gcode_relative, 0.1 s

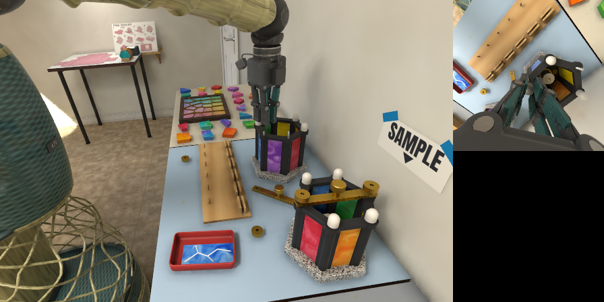R 805 -88 198, 0 -1 -100, 87 49 -1, 13. Camera 650 -689 480, 7 84 -53, 99 -11 -5

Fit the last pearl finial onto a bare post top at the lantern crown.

G91 G1 X-0.3 Y0.3 Z-0.8 A0.0 B0.0 C0.0 S7.3
